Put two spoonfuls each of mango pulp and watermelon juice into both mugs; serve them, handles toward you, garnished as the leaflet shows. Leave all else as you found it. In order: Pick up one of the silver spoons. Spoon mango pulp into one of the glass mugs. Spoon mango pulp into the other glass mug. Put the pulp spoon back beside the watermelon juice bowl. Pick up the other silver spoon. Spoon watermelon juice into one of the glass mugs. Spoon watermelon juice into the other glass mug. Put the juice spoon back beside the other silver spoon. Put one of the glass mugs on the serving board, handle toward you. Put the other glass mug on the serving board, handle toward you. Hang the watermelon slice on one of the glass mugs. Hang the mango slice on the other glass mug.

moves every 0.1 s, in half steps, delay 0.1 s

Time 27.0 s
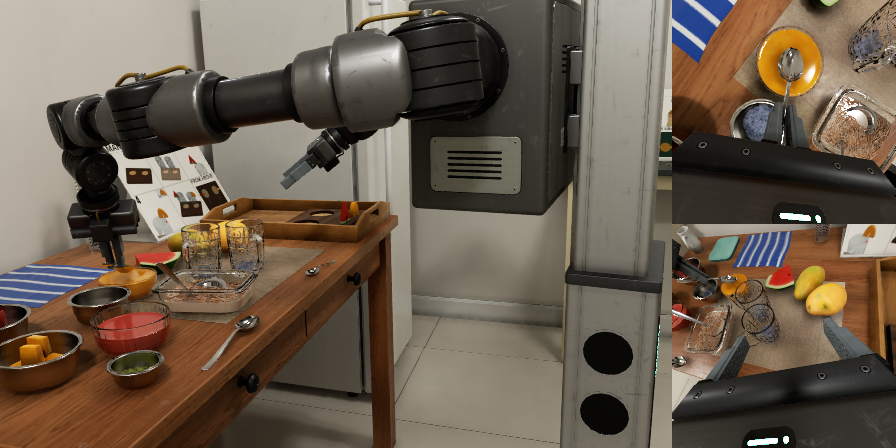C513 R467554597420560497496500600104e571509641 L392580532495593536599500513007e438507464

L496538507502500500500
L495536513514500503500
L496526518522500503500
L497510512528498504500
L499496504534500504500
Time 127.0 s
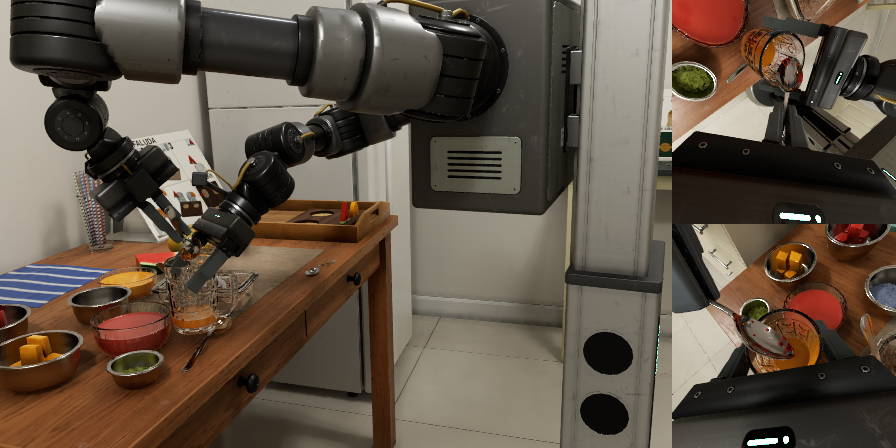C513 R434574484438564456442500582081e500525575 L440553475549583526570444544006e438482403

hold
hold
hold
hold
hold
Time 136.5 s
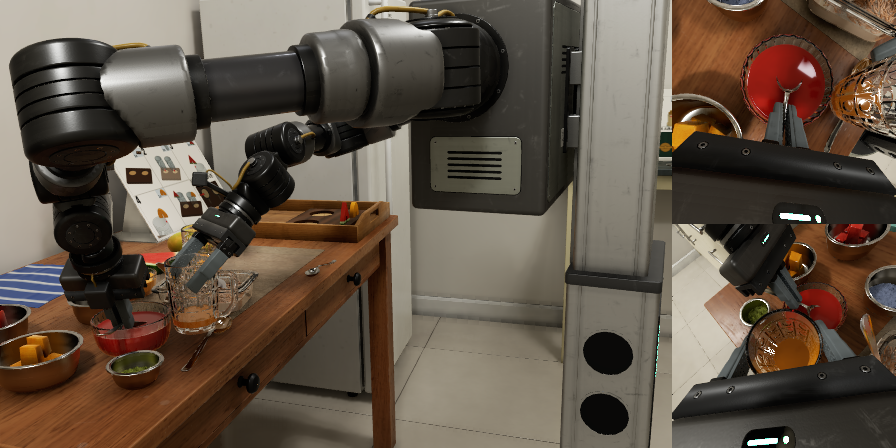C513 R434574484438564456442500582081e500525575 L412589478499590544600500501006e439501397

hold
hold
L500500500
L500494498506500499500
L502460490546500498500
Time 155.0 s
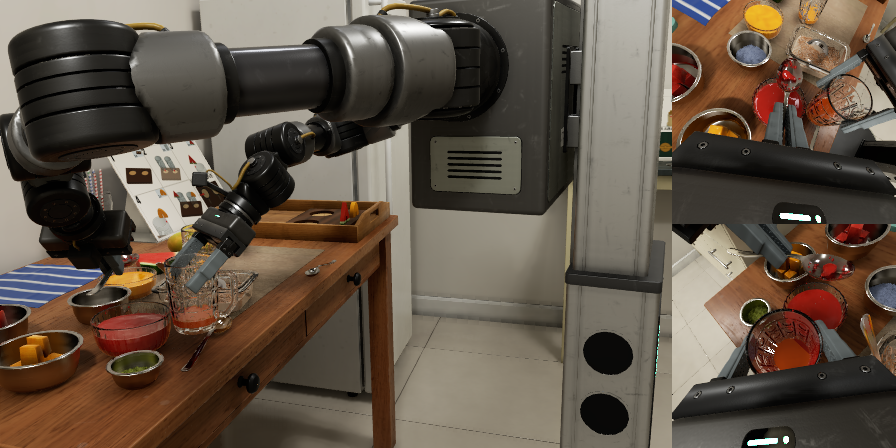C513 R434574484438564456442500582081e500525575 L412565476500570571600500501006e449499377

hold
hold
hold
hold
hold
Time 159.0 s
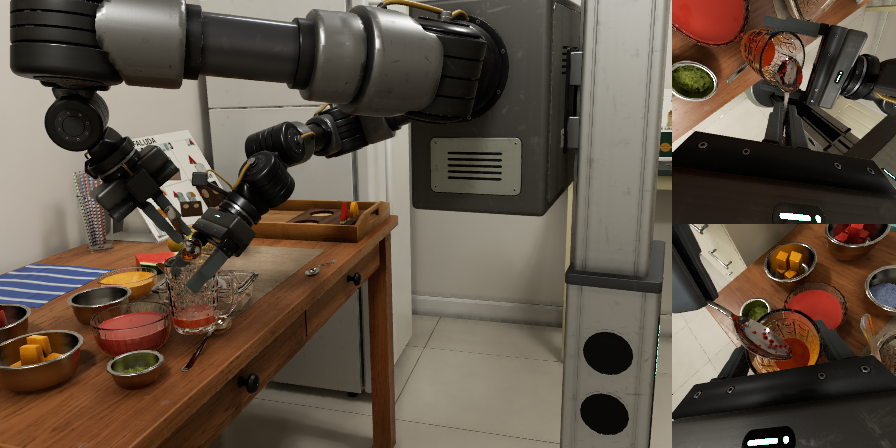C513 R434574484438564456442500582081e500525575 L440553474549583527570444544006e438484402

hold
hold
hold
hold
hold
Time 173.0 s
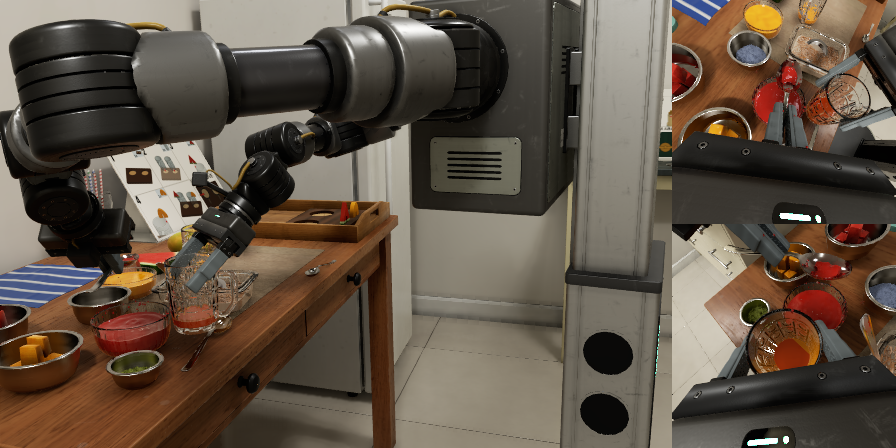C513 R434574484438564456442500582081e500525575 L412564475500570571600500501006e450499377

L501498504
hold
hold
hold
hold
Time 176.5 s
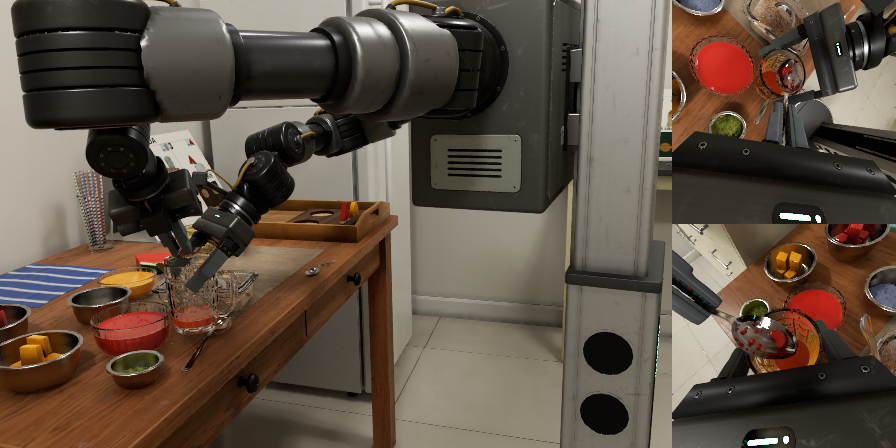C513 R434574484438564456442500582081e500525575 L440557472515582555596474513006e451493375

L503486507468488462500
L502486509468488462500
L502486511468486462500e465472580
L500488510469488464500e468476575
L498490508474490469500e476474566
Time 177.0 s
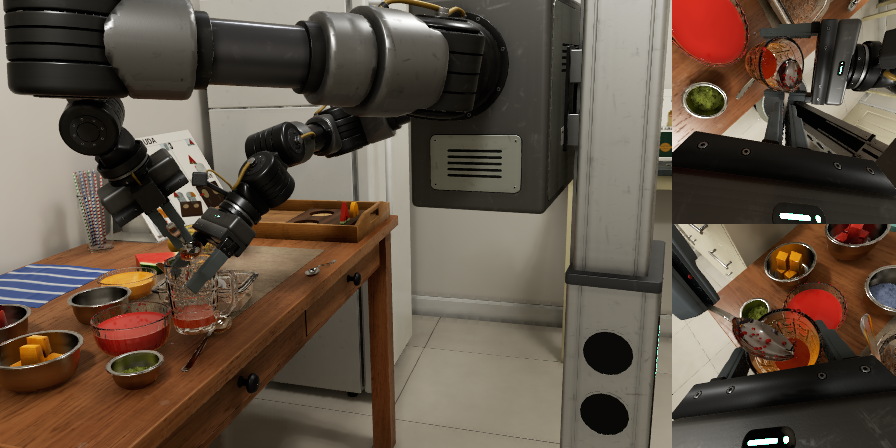C513 R434574484438564456442500582081e500525575 L440554474538585535580450534006e441487393

L499494506486494482500
hold
hold
L502498499500500500500
hold
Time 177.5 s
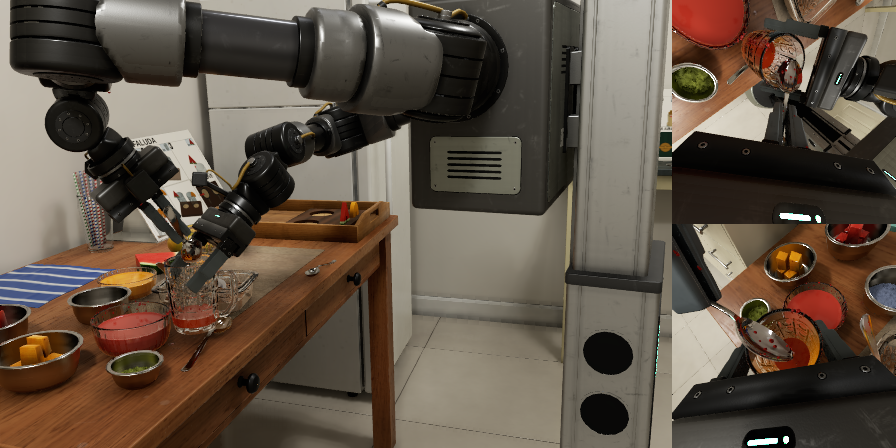C513 R434574484438564456442500582081e500525575 L440553475548583528571444544006e438483402

hold
hold
hold
hold
hold
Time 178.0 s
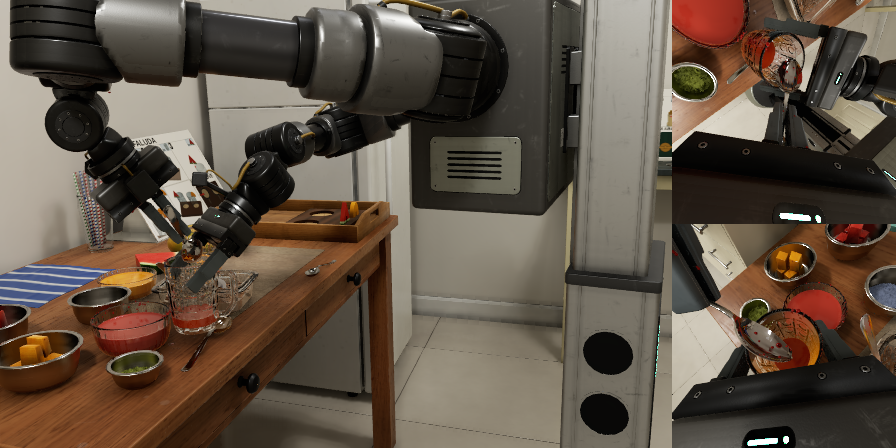C513 R434574484438564456442500582081e500525575 L440553475549583527570444544006e438483402

hold
hold
hold
hold
hold
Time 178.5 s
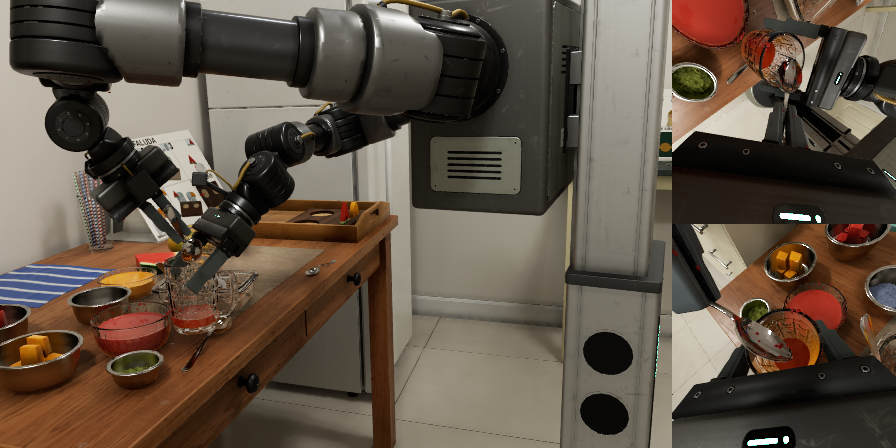C513 R434574484438564456442500582081e500525575 L440553475549583527570444544006e438483402

hold
hold
hold
hold
hold
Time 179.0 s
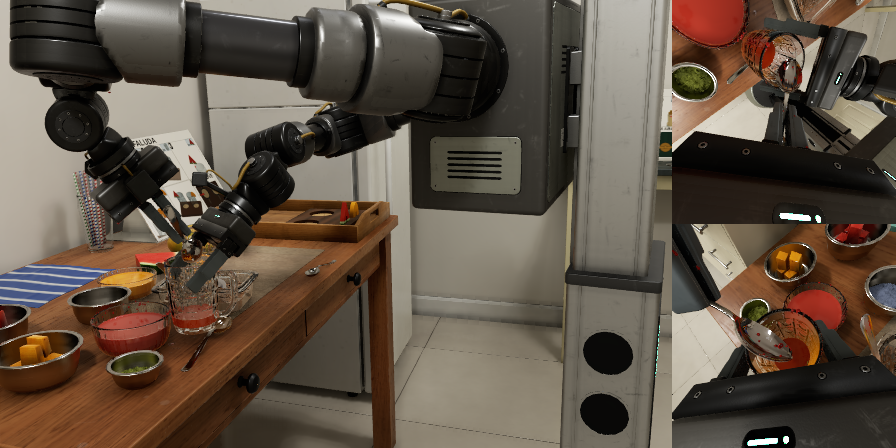C513 R434574484438564456442500582081e500525575 L440553475549583527570444544006e438483402

hold
hold
hold
hold
hold
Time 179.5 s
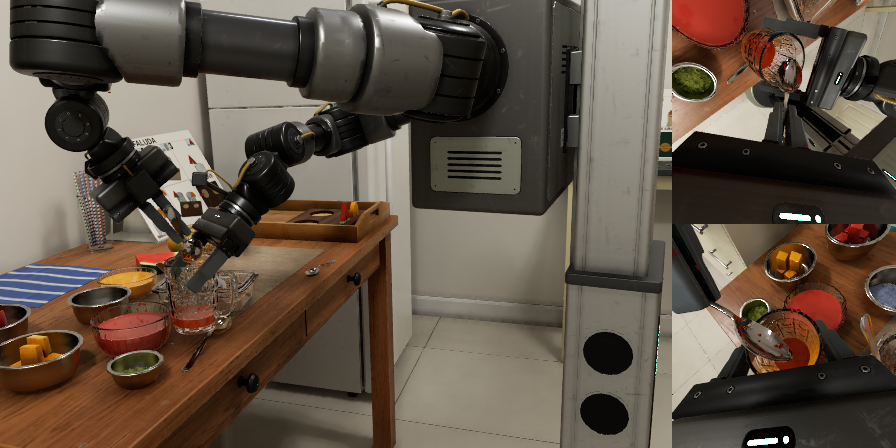C513 R434574484438564456442500582081e500525575 L440553475549583527570444544006e438483402

hold
hold
hold
hold
L499502498513506515500
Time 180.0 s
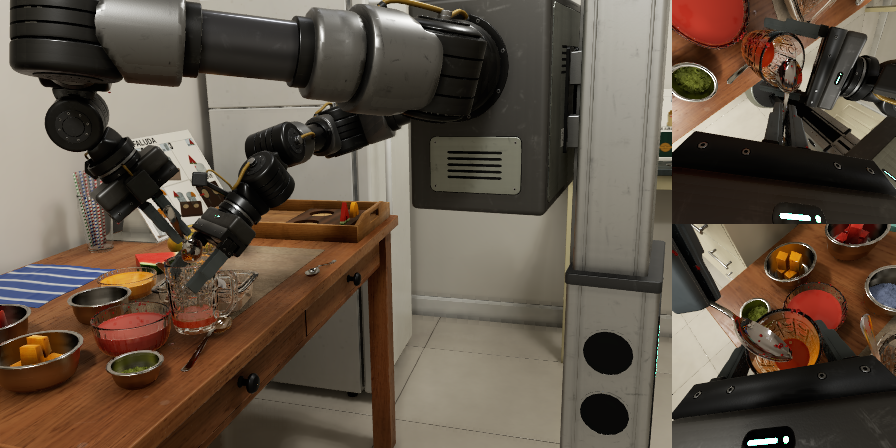C513 R434574484438564456442500582081e500525575 L440553475549583527570444544006e438483402

L496506493523514532500
L493510488535520545500
L491510488540524550500
L486512491543524553500
L479512493541524553500
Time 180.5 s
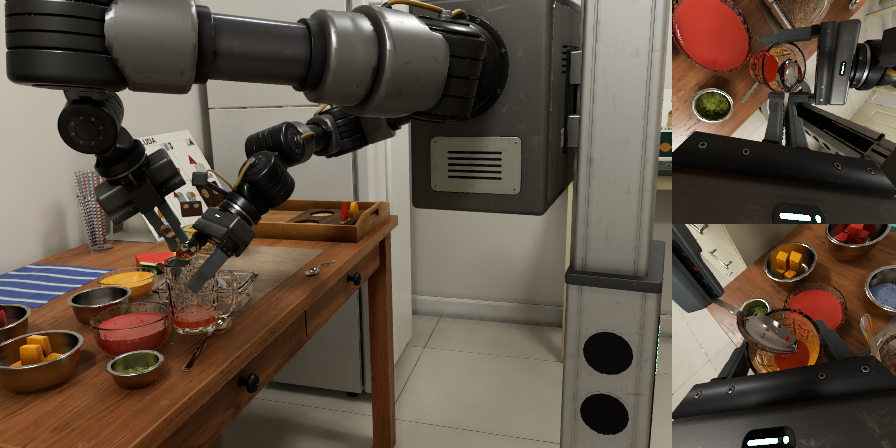C513 R434574484438564456442500582081e500525575 L438555473530587540588459524006e443486389

L455510498530520546500
L432508501520514538500
L414508507509510531500e496500509
R500496502 L412518508500506525500
R501486502 L427540512492504519500
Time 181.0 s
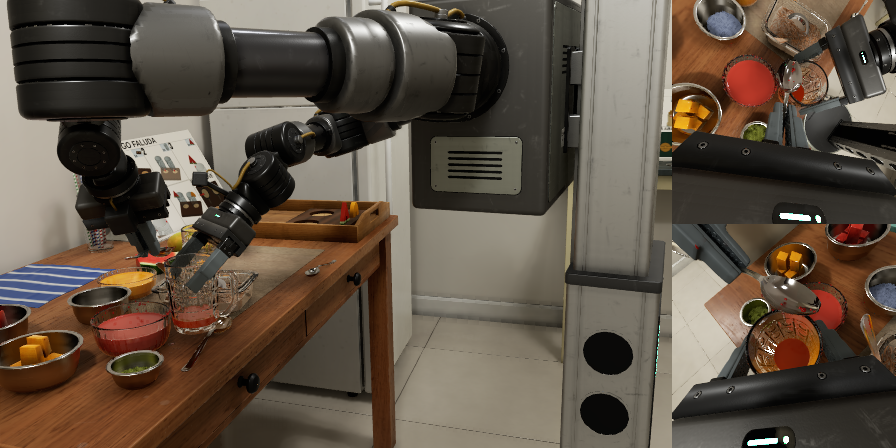C513 R434574484438564456442500582081e500525575 L425558472506582557600490503006e449491378

R501476502 L446570512485502511500
R501468504 L468588513482500506500
R501468504 L483594510481500502500
R501468504 L494582509485500501500
R501470502 L496566509489500502500
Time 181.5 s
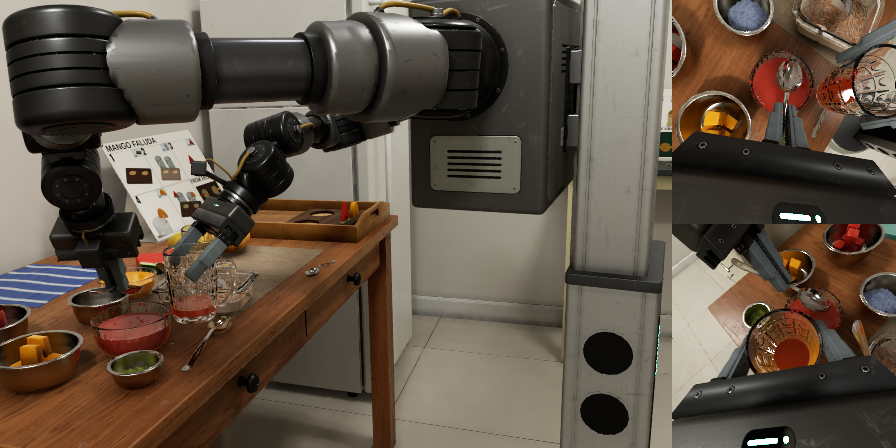C513 R434569485438564456442500582081e500522575 L413574475500588547600500501006e442495390

R500480502 L498550508494498501500e487514528
L502540509
L503532507498500500500
L503524507
L501514504
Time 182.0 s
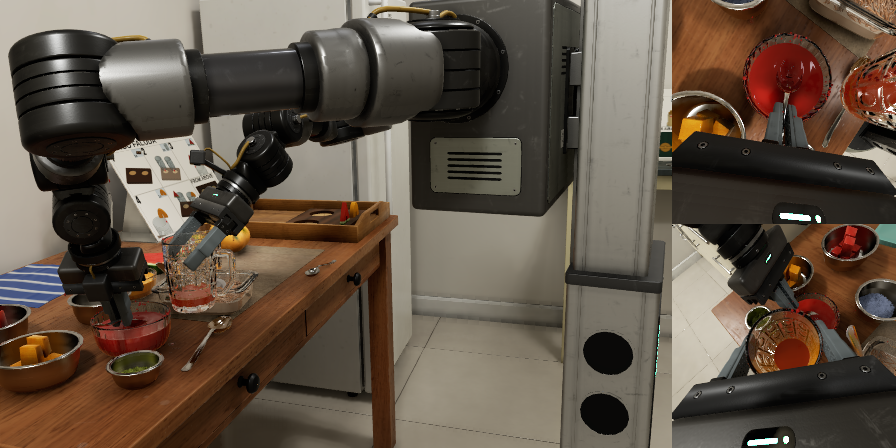C513 R434565485438564456442500582081e499519576 L412587477500591542600500501006e439500397

hold
L502500500
L502496500506500499500
L503476497548500499500
L503446488584498499500
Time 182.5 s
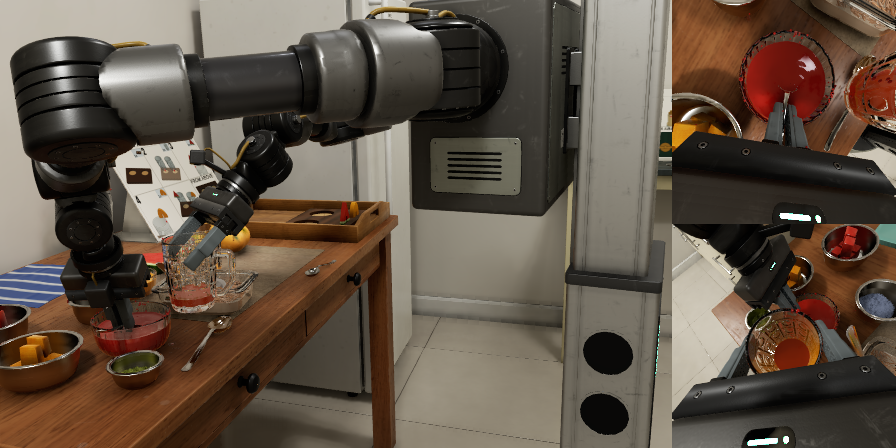C513 R434565485438564456442500582081e499519576 L412589478500590543600500500006e438501398

L501412480569498502500
L503390486530500503500
L508388500501502502500
R502498509500500500500 L512400501494500501500
L514414491494500501500
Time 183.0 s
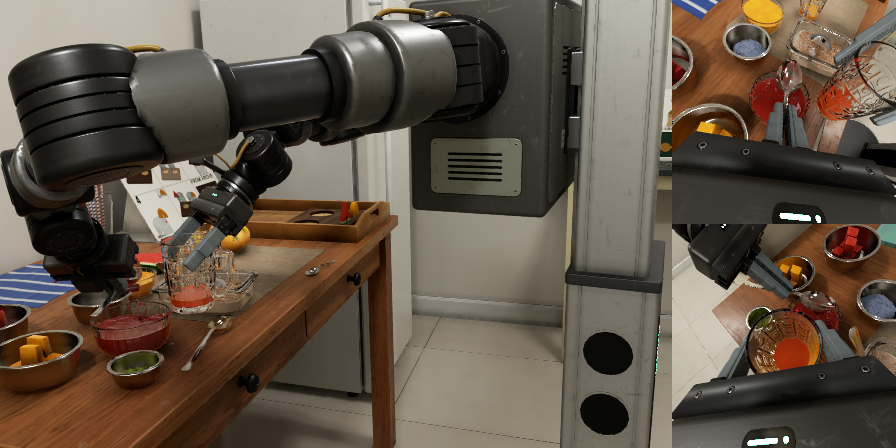C513 R434565485438564456442500582081e499519576 L413570476499568574600500501006e450502377

L515428481496500499500e513464480
L513444480
L511460490
L507480497
L502490500
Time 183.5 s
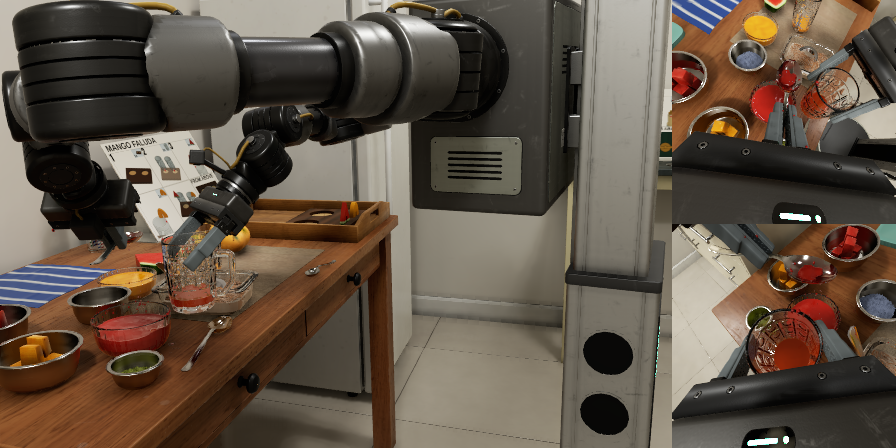C513 R434565485438565456442500582081e499519575 L416553472499570571600500501006e453495372

hold
hold
hold
hold
hold
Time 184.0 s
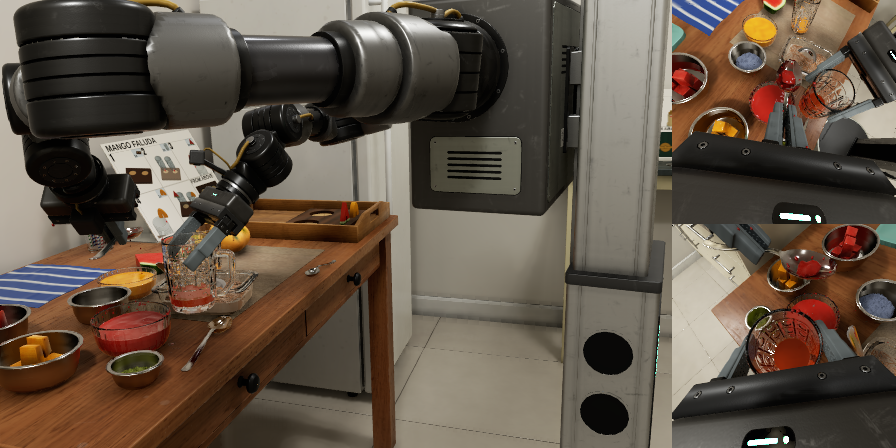C513 R434565485438565456442500582081e499519575 L416552472499570571600500501006e454494372

R501496502 L502498500
hold
hold
hold
hold
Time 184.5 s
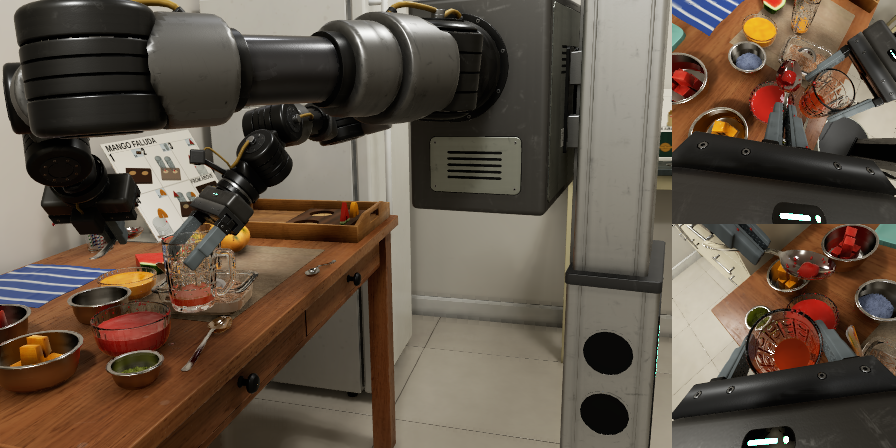C513 R434565485438565456442500582081e499519576 L416552472499570571600500501006e454494372

hold
hold
hold
hold
hold
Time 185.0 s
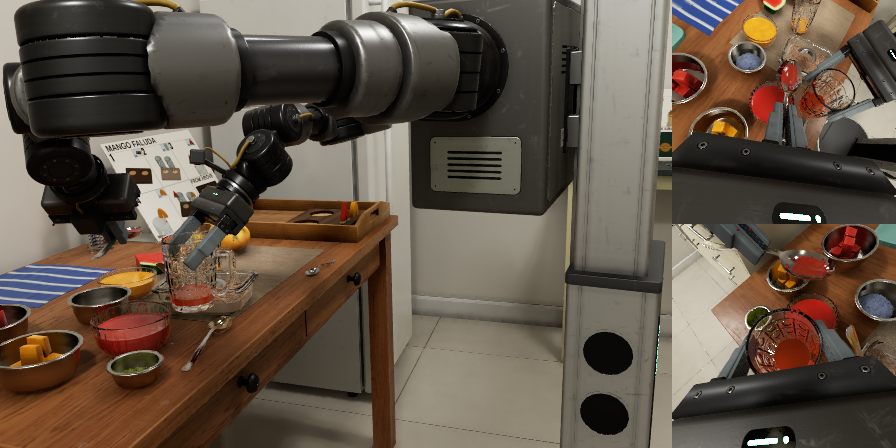C513 R434565485438565456442500582081e499519576 L416552472499570571600500501006e454494372

hold
hold
R485498501
R465496500
R445496499
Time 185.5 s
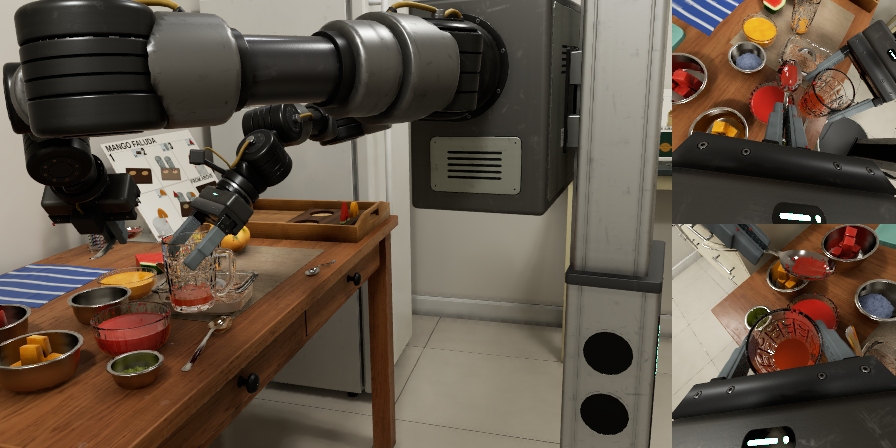C513 R433565485438565456442500582081e499519575 L416552472499570571600500501006e454494372

R435496497
R431498498
R431496498 L502498500499500498500
R442496501 L504490501487494485500
R458496503 L506482501474488469500
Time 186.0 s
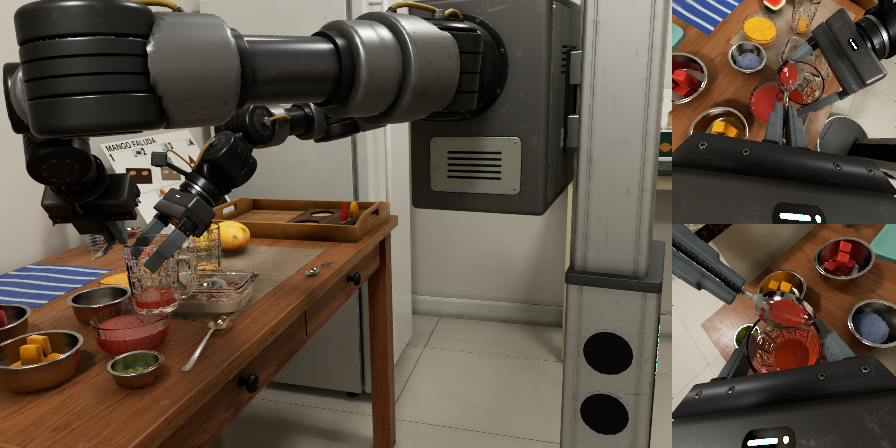C513 R417565484438565456442500581081e496516567 L416552472500570571600499501006e454494372

R479496501 L507474506462484458500
R493496503 L507472506458482451500
R500496502500500502500 L506470508455480448500
L504472507453480446500e451434620
R502498500 L502472511453480448500e462416635
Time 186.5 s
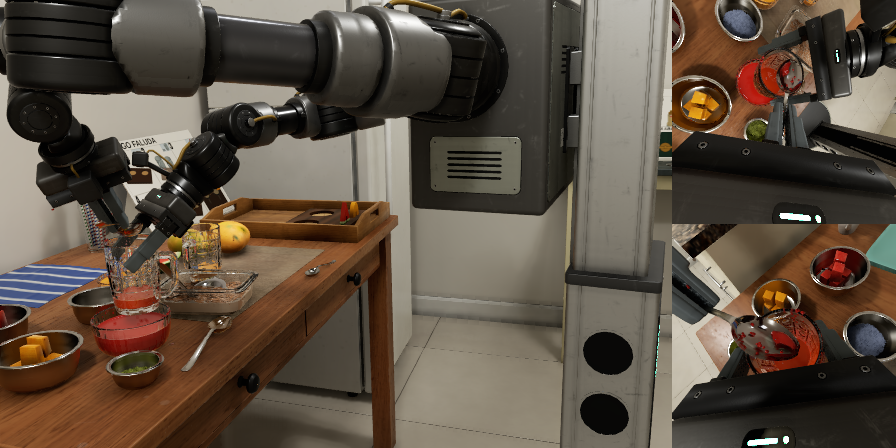C513 R411565485437564456442500582081e495515563 L417547473519584550593468519006e443485389

L500472510455480448500e473412652
L497474512459482454500e484424655
L498478510467486464500e493444646
L496484507480492479500e500468598
L500494502492496492500e502486544
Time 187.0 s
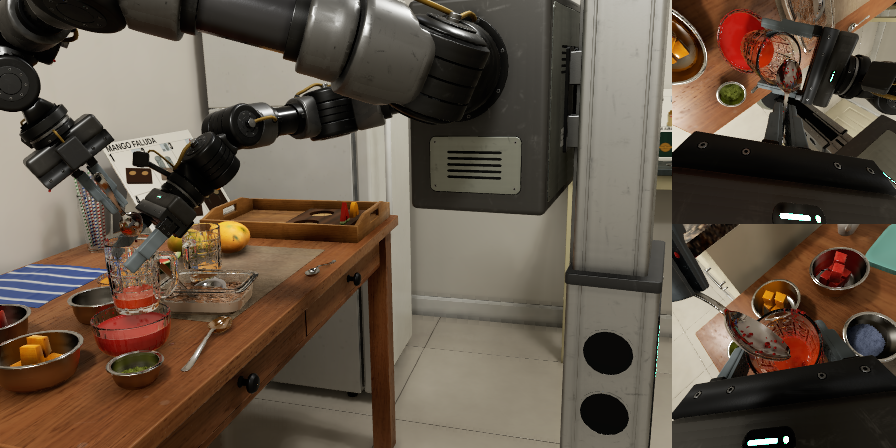C513 R411565485437564456442500582081e495515563 L417541476549584525569445547006e437467424

L500498498
hold
hold
hold
hold
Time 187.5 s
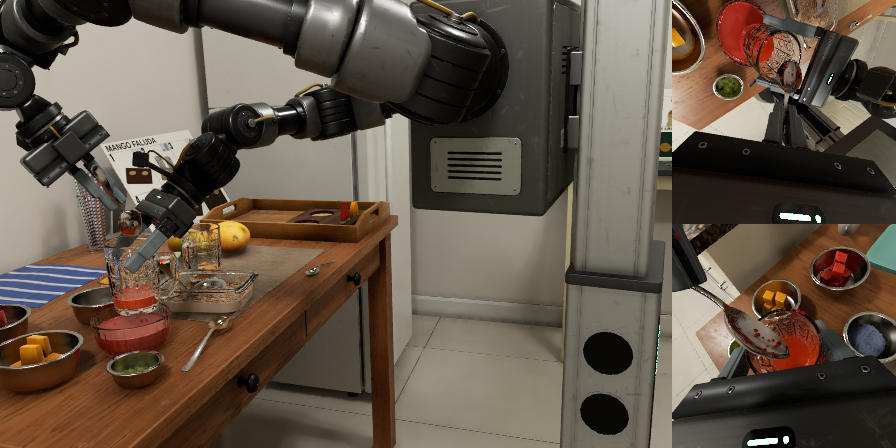C513 R411565484437564456442500582081e495515563 L417540476551583523567445550006e437465429

hold
hold
hold
hold
hold
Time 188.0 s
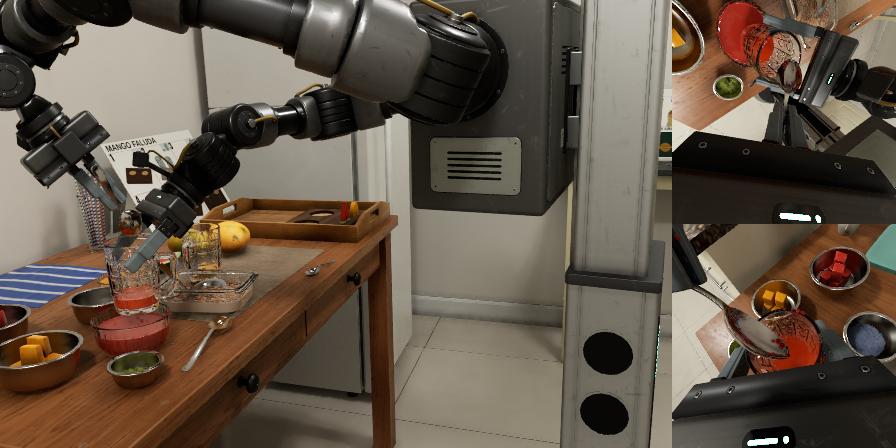C513 R411565484437564456442500582081e495515563 L417540476551583523567445550006e437465429

hold
hold
hold
R529496501
R557498501
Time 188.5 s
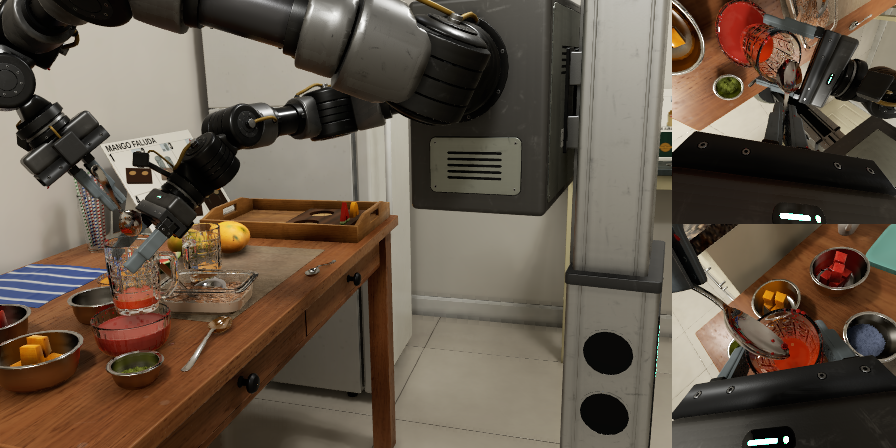C513 R411565485437564456442500582081e495515563 L417540476551583523567445550006e437465429

R583498503
R591498505 L504500501500502502500
R585498504 L500518498507510516500
R567498501 L499538496516518530500
R539498499 L495554495523526544500
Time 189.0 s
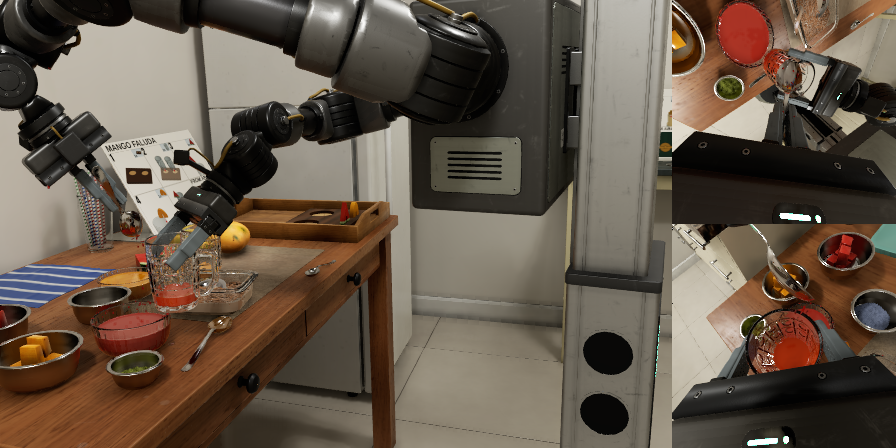C513 R429565485437564456442500582081e498519574 L417541476549584523570447548006e437466427

R517498496 L493560494525530551500e509528399
L490564498528532556500e514528405
R501498502 L491566502528532556500
L489574502527532553500
L487584501526530549500
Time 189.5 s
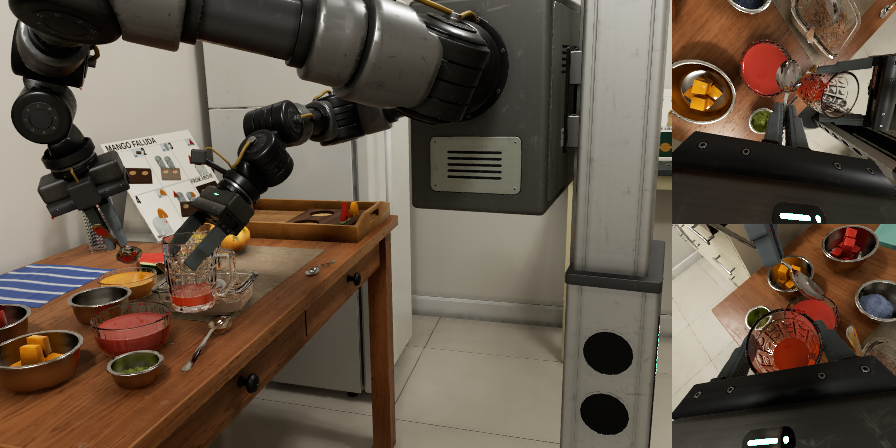C513 R434565485437564456442500582081e499519576 L415557475518593532595475518006e439473404

L487594503519522535500
L490598506510512521500
L494584507
L498568508
L500548508500500502500
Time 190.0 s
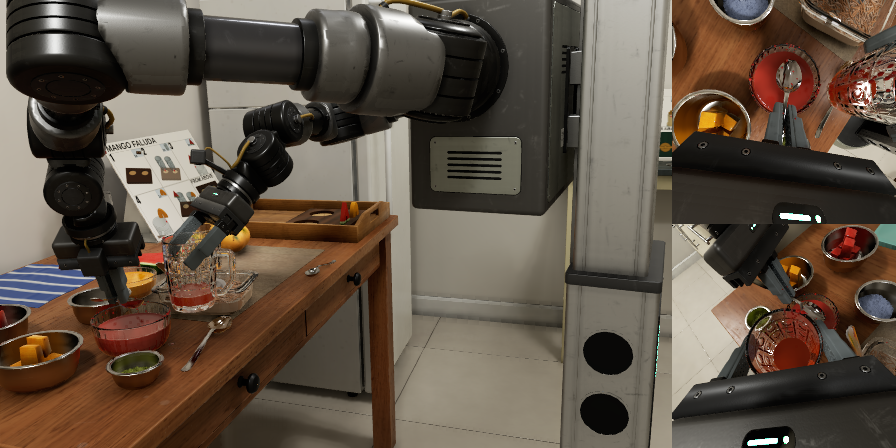C513 R434565485437564456442500582081e499519576 L412579476500591542600499501006e439487397

L503540507
L503530507
L501526506498500500500
L499514506
hold
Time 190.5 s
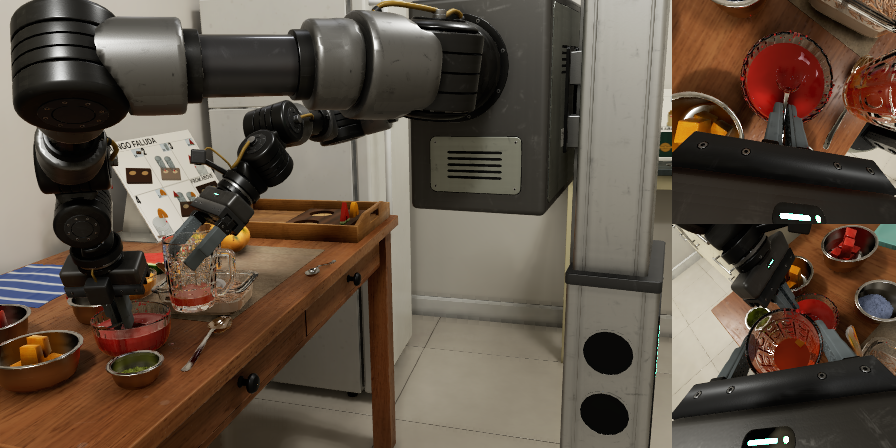C513 R434565485437564456442500582081e499519576 L412588478500591542600500501006e437493401

hold
L502494499508500500500
L503478497548500499500e533532413
L502452490584500499500e565552363
L502420484569498502500e563528379
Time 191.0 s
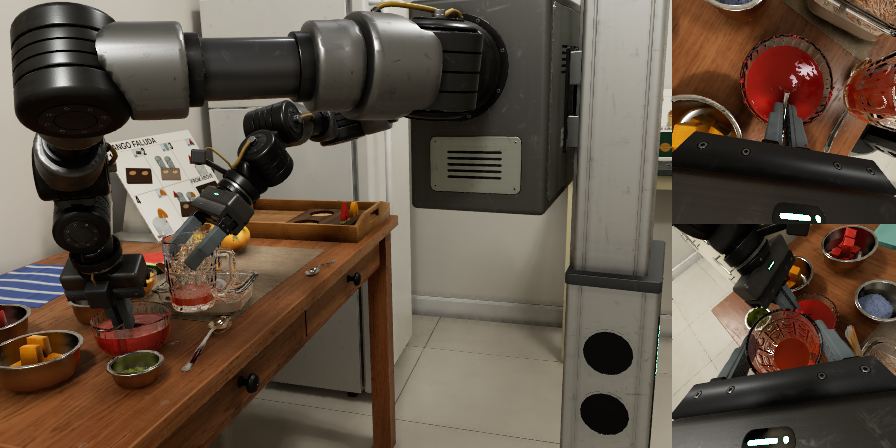C513 R434565486437564456442500582081e499519576 L412588479501586551600499500006e439495396

L503396488
L508390500501500502500
L513400497492502500500
L515410489
L517424481496500499500
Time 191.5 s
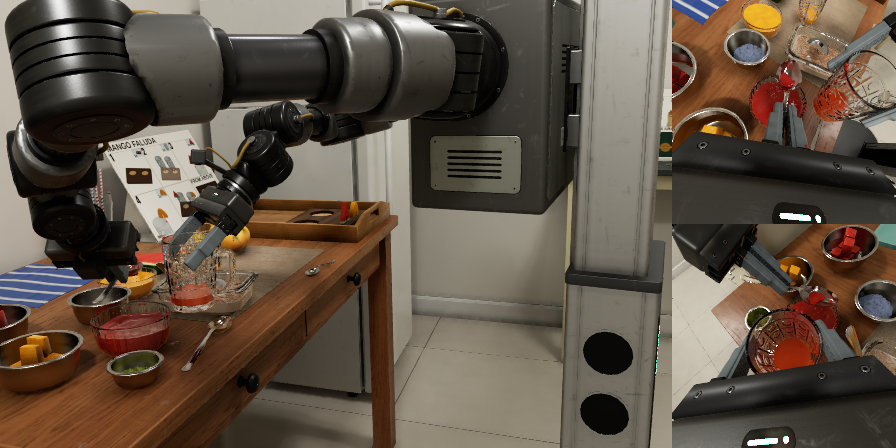C513 R434565486437564456442500582081e499519576 L413566476499569572600501501006e449493378

L513440480
L509456486
L505476495
hold
L502498500
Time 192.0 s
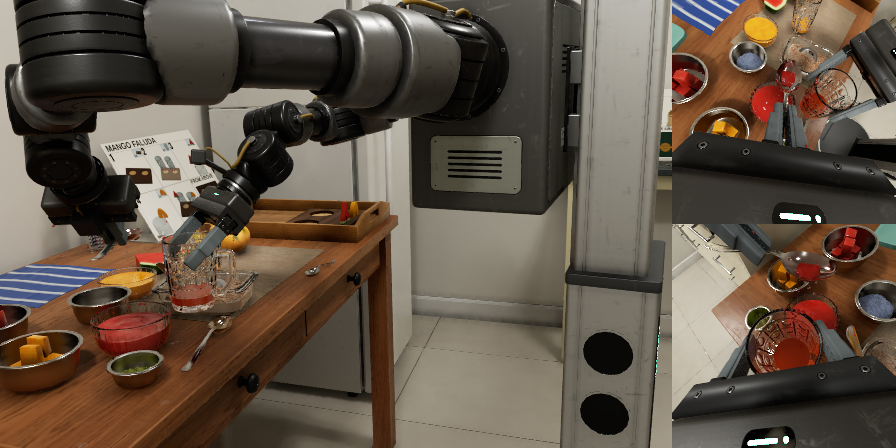C513 R434565485437564456442500582081e499519576 L416552472499570571600500501006e453489373

hold
hold
hold
hold
hold
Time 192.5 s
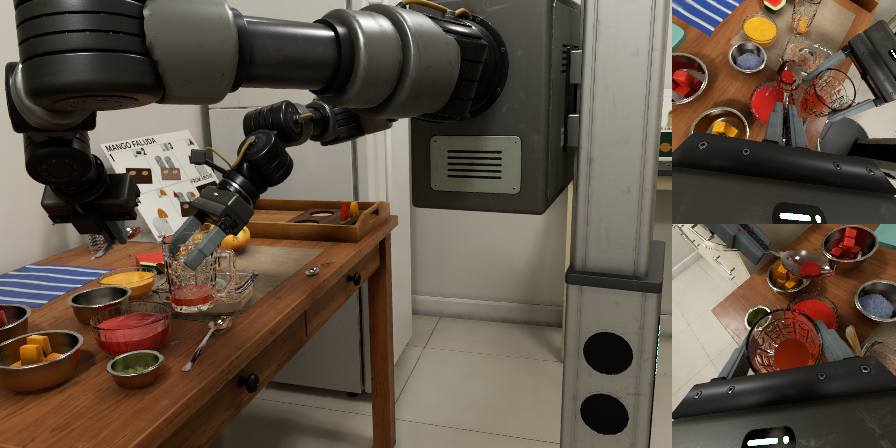C513 R434565485437564456442500582081e499519576 L416552473499570571600500501006e453489373

hold
hold
hold
hold
hold
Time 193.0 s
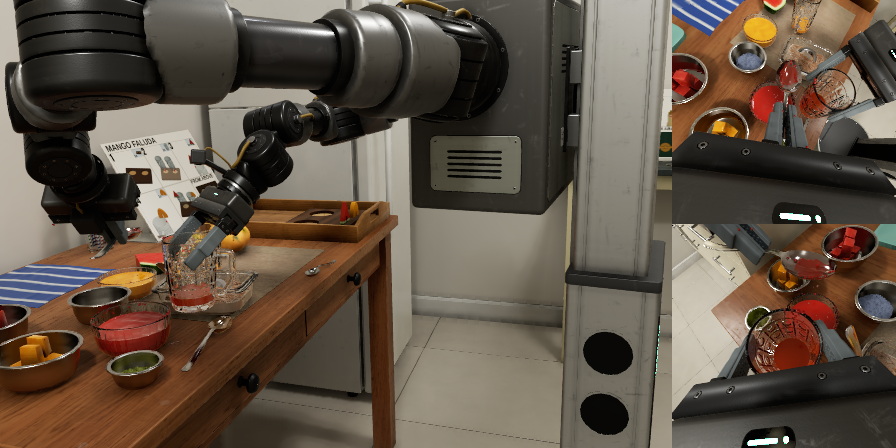C513 R434565485437564456442500582081e499519576 L416552473499570571600500501006e453489373

hold
hold
hold
R484498500
R465498500
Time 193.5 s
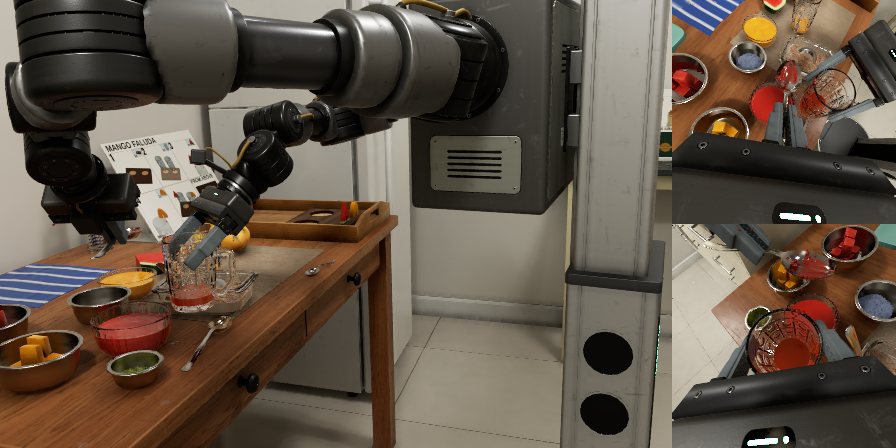C513 R434565485437564456442500582081e499519576 L416552473499570571600500501006e453489373

R445498499
R435496497
R429496498
R431496498 L502498500499500498500
R442496501 L504490501487494485500e486474524
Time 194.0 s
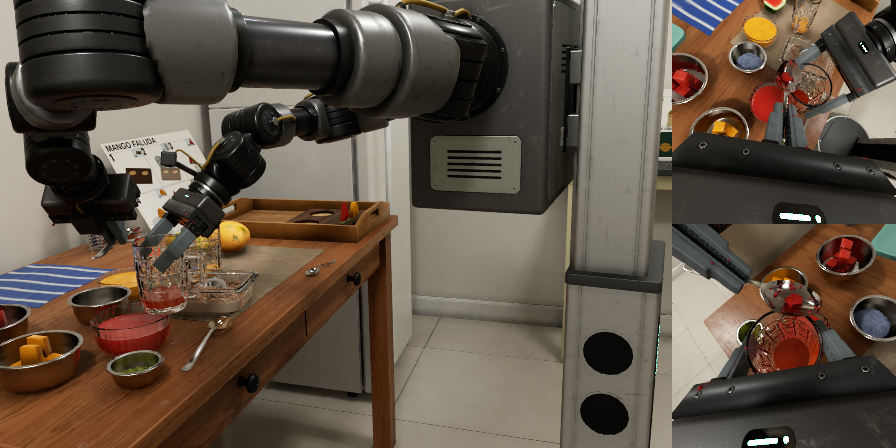C513 R420565485438564456442500581081e497517569 L416552473499570571600500501006e453489373

R458496503 L506482501474488469500
R479496501 L507474504463484456500
R493496503 L507472506458482451500
L504470507455480448500
L503472507455480448500
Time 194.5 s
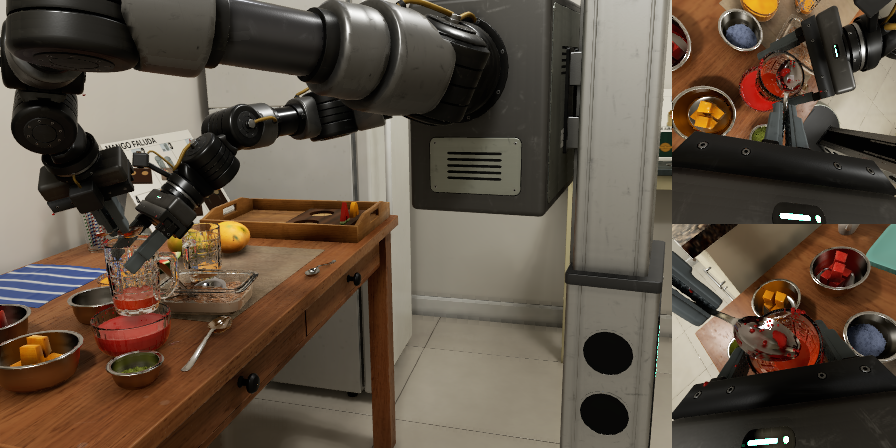C513 R411565484437564456442500582081e495516563 L417548473513582556596475513006e447479385

L502472509453480446500
L500474510455480448500
L499474512459482454500
L499480512466484461500e489464643
R502496500 L500486508479490477500
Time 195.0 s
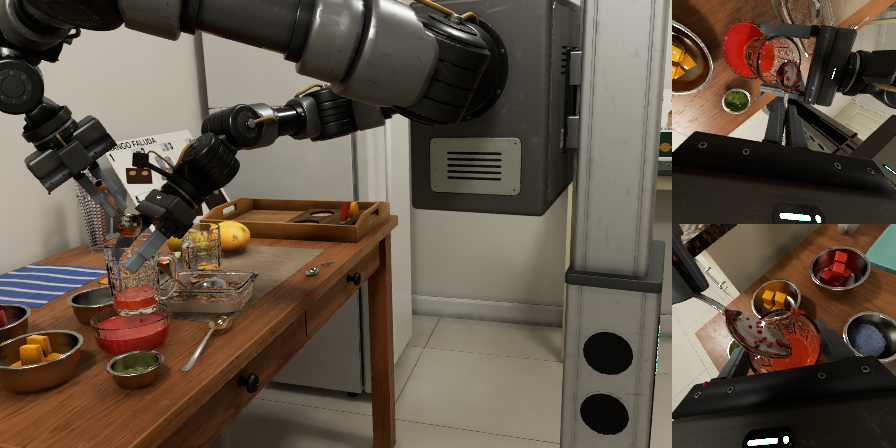C513 R411565485437564456442500582081e495516563 L417542475544585529574448542006e438468416

hold
hold
L501500496
hold
hold
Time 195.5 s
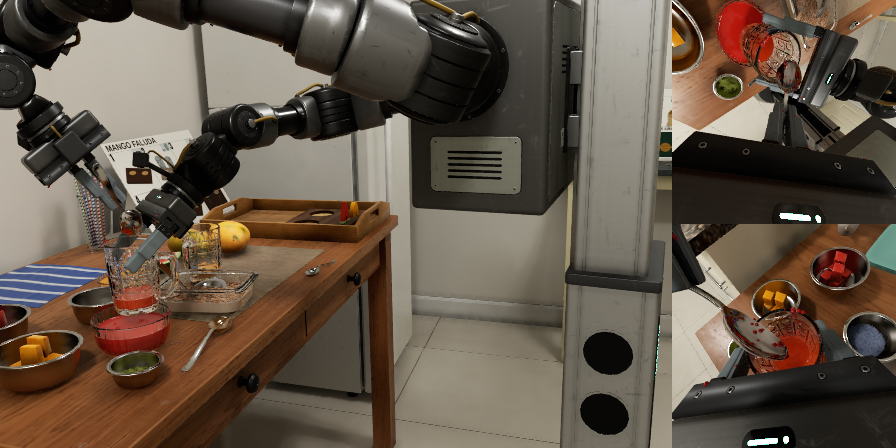C513 R411565484437564456442500582081e495515563 L417540476551583523567445550006e438464429

hold
hold
hold
hold
R529496501
